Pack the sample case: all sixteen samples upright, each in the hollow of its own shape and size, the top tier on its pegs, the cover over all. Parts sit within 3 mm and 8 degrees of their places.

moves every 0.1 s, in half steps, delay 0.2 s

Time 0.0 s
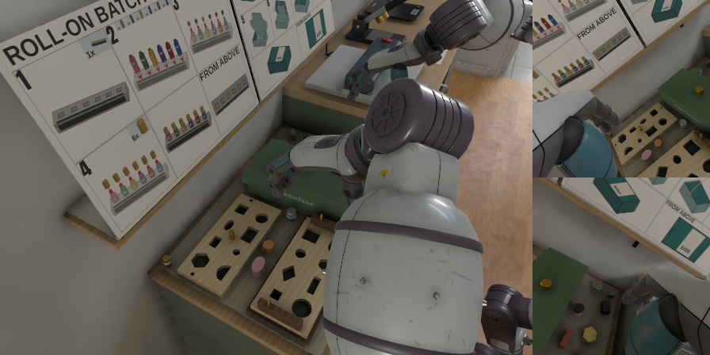C544 R569632454499600500422500562119t521486652i530630654m506630655e677603509 L520615355501600500579499438119t522514652i530370654m506370654e527624243

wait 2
R500502500
Re502496499 L500502500e505494494
Le509486489
Re506490498 Le509484489
Re506492498 Le509486489
Re506490498 Le512482486
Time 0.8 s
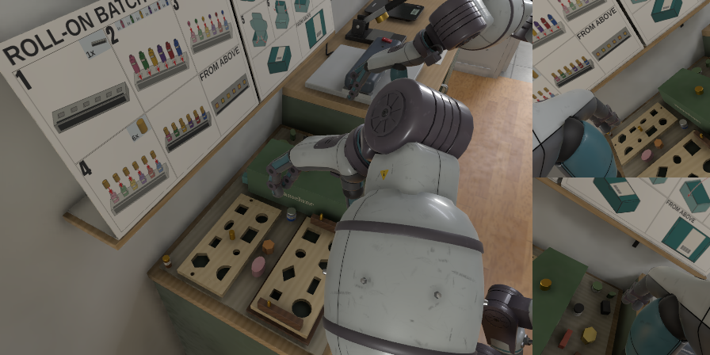C544 R568632454500600500422500562119t521486652i530630654m506630655e677603509 L520615355501600500579499438119t522514652i530370654m506370654e527622242

Re508486497 Le514476482
Re508484497 Le516474481
Re508484497 Le516472481
R500502500e509482496 Le518468480
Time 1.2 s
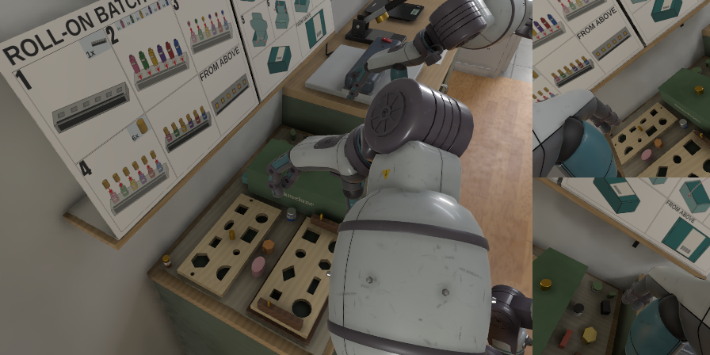C544 R568632454499600500422500562119t521486652i530630654m506630655e678600509 L520615355501600500579499438119t522514652i530370654m506370654e530619239

Re509480496 Le518464477
Re509478496 Le518460477
Re509480496 L503500500e518464480
Re509478496 Le519460479
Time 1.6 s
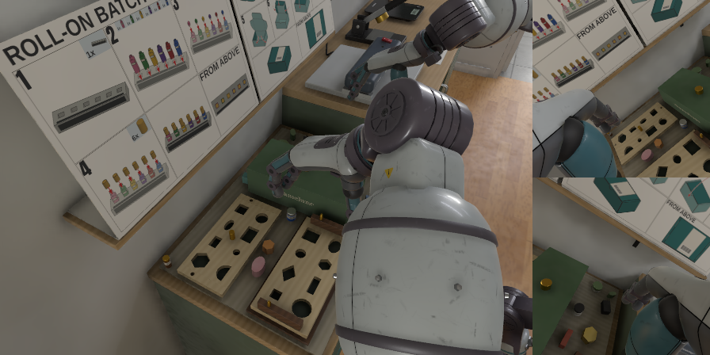C544 R568632454500600500422500562119t521486652i530630654m506630655e680597508 L519615355501600500579499438119t522514652i530370654m506370654e533612235

Re509474496 Le520454476
R502502499e509476496 Le519454479
Re509476496 Le518456480
Re508476494 Le516456481
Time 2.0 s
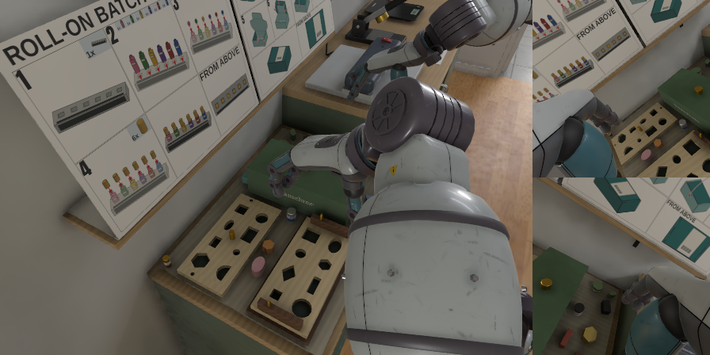C544 R568632454500600500422500562119t521486652i530630654m506630655e681592507 L520615355501600500579499438119t522514652i530370654m506370654e536604231

R500502500e508476494 Le516456484
Re508474494 L500500500500502500500e516454484
Re508472494 Le516454484
Re508472494 Le515458487
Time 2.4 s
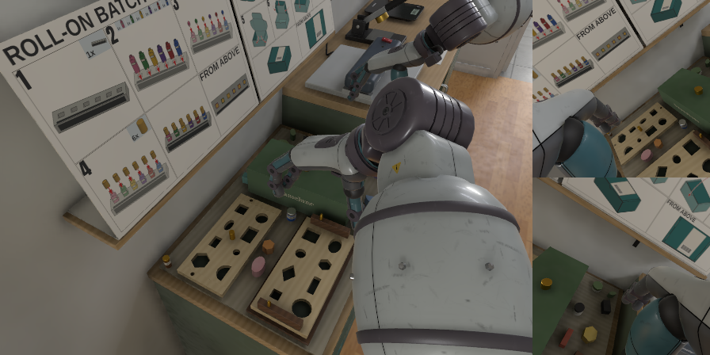C544 R569632454500600500422500562119t521486652i530630654m506630655e683587506 L520615355501600500579499439119t522514652i530370654m506370654e540596228

Re510470493 Le514458488
Re509468491 L501500502e514458488
R502500499e509466491 Le513456491
Re510466490 Le513460491
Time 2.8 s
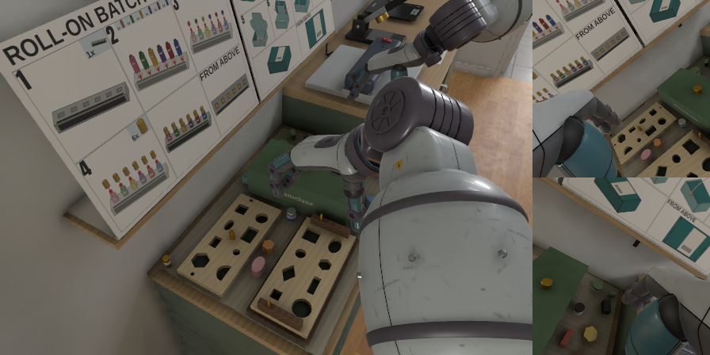C544 R568632454500600500422500562119t521486652i530630654m506630655e684581505 L519615355501600499578499438119t522514652i530370654m506370654e542587225

Re509464489 L502500499e514462492
Re509462489 L502498499e514462492
Re508460487 Le514464492
Re508462487 Le514468495
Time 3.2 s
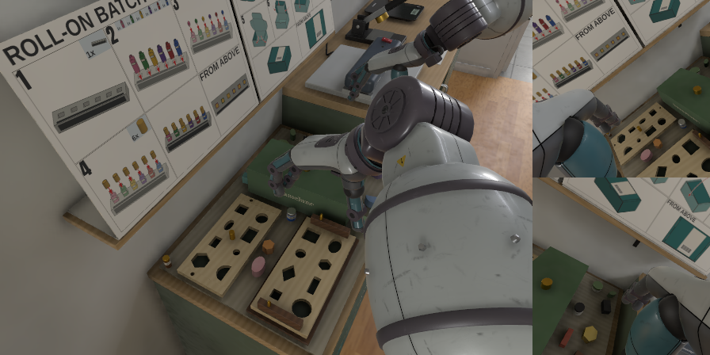C544 R569632453500600500422500562119t521486652i530630654m506630655e686574503 L520615355501600499578499438119t522514652i530370654m506370654e545579224

Re508466487 Le512474496
Re506472488 L500500500e510480497
R500498500e505474489 L500498500e510484497
R500496500e506476491 Le509484499
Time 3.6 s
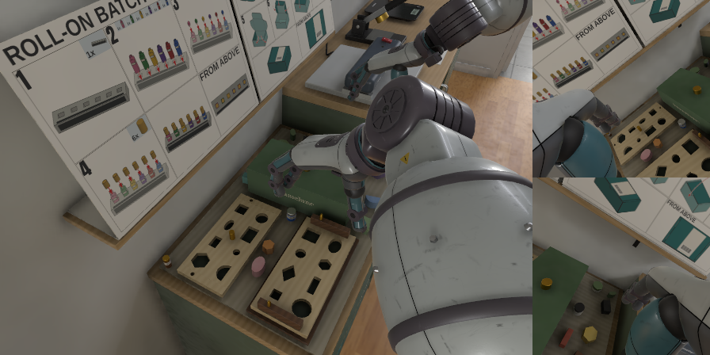C544 R569632454500600500422500562119t521486652i530630654m506630655e687566500 L520615355501600499578499438119t522514652i530370654m506370654e548573223

Re506478491 L500496500e509486499
Le506490498
R500496500
R500496500e502490496 L500498500e504494499
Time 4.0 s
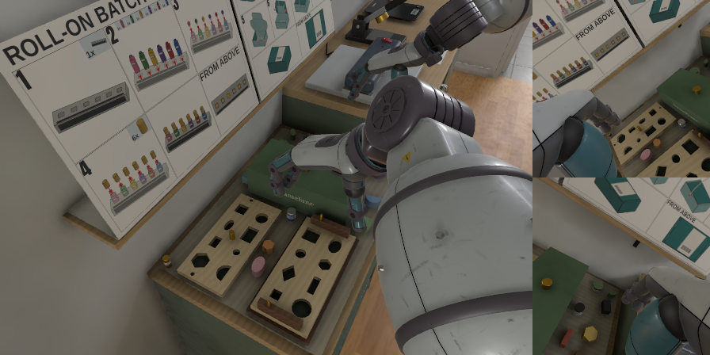C544 R569632453500600500422500562119t521486652i530630654m506630655e688561498 L520615355501600499578498438119t522514652i530370654m506370654e549570223

Re502490496
hold
hold
hold
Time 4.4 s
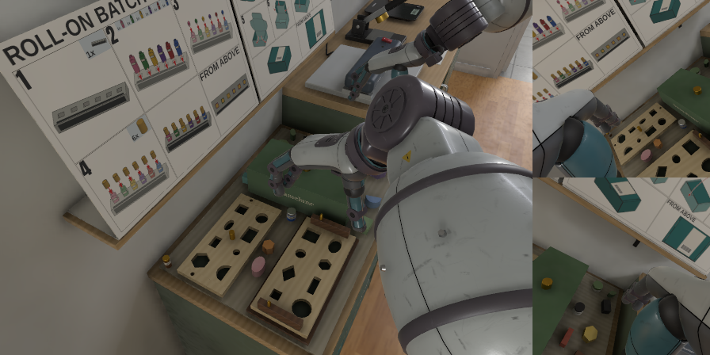C544 R568631454499600500422499562119t521486652i530630654m506630655e688559497 L519614355501600499578499438119t522514652i530370654m506370654e550568222

R498494501 L498494501
hold
hold
Li499500500m500510500
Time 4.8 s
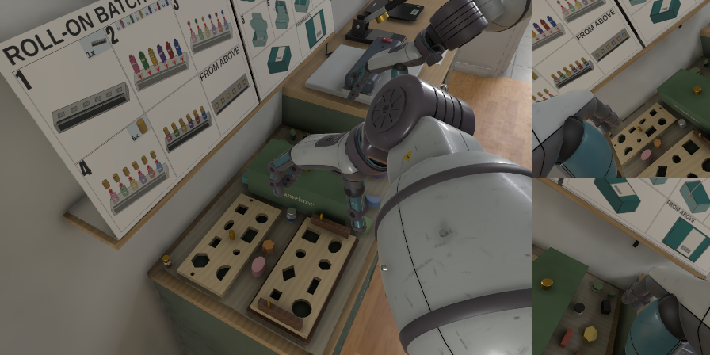C544 R569632453500600500422500562119t521486652i530630654m506630655e688559497 L520615355501600499578499438119t522514652i530370654m506370654e550569222

Li496500500m500536493
Li493500499m501563468
Li493500499m502559448
Lm503536449
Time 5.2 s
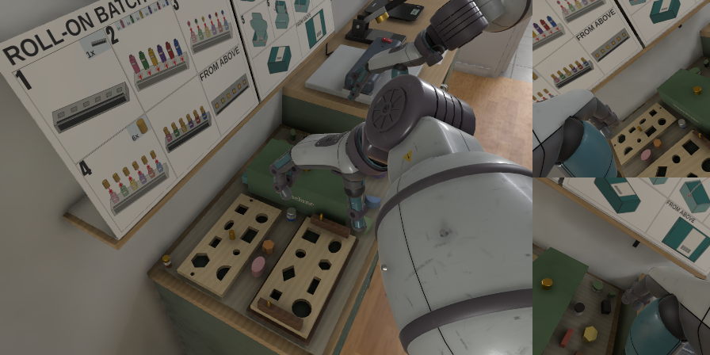C544 R569632453500600500422500562119t521486652i530630654m506630655e688559497 L520615355501600499578499438110t522514652i527371653m506396651e550569223

hold
hold
Lm500501497
Lm500500499
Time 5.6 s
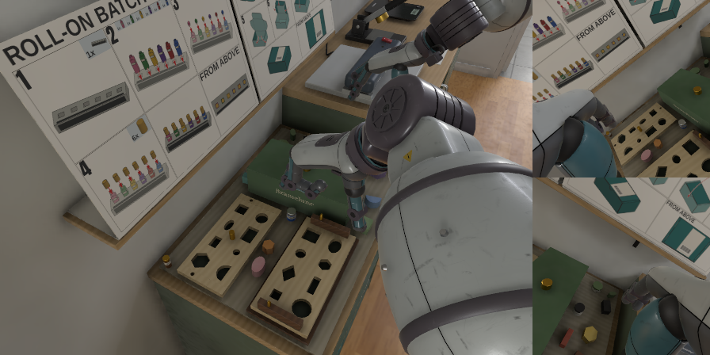C544 R569632453500600500422500562119t521486652i530630654m506630655e688559497 L520615355501600499578499438085t522514652i522371653m509446595e550569222

hold
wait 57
R513490518 L508512521502506499500t500497501i500510502
R528478536 L515526548503514500500t500494501i500513502
R547470560e575472513 L526534577501522502500t500491501i500514501
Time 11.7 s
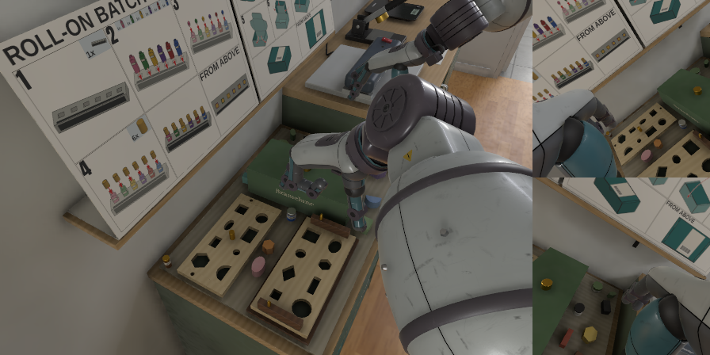C544 R569632454500600500422500562119t521486652i530630654m506630655e688559497 L520615355501600499578499438085t522514652i522371653m509446593e550568222

R558472571500500503500e591470511 L530526594501528502500t500490500i500511500
R564484580e601474507 L534504603501532502500t500490500i500510500
R567500580501502502500e599482501 L534484603502532503500t500490500i500510500
R567506580 L533470604504532502500t500490500i500506500
